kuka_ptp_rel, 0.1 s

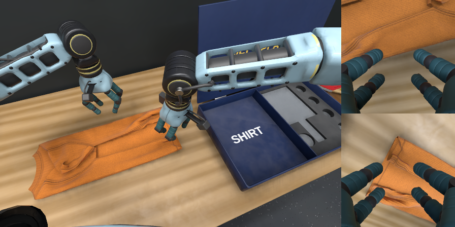R joints 106 15 -106 108 -83 71 123, 385 24 923, 7 5 -100, -84 55 -3, 36, tips 19 -26 131, 19 26 131, -19 26 131, -19 -26 131. L joints 69 58 -67 108 86 -101 -32, 439 247 929, -9 -3 -100, -17 98 -1, 36, tips 19 26 131, 19 -26 131, -19 -26 131, -19 26 131. Torso joints 669. Base. Head 6 54. Camera 126 9 1358, 58 6 -81, 10 -100 0

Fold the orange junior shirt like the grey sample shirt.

R: PTP_REL {A1 -0.17, A2 -0.06, A3 -0.65, A4 0.49, A5 -1.05, A6 -0.73, A7 3.42}
R: GRIP(36.0)
L: PTP_REL {A1 0.76, A2 -2.90, A3 -1.37, A4 -2.56, A5 -0.37, A6 0.22, A7 2.10}
L: GRIP(35.7)
